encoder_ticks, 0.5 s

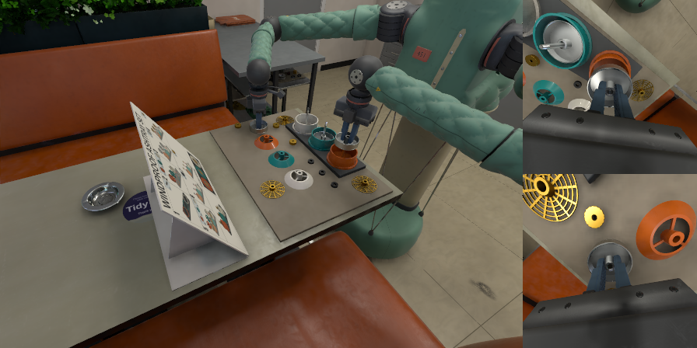R joints 76 58 -82 111 81 -89 83, 722 -305 784, 0 1 -100, 50 87 0, 16. L joints 80 36 -79 122 85 -99 100, 611 38 870, 0 0 -100, -25 97 0, 16. Torso joints 646. Base. Camera 1242 450 1351, -43 -60 -68, -82 57 1
2909,2705,1120,3311,2974,1037,2990,16,2955,2455,1151,3440,3017,925,3183,16,646,0,0,2048

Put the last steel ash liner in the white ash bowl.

2965,2709,1120,3352,3020,1000,3027,0,2917,2458,1124,3436,2964,953,3174,0,641,0,0,2048
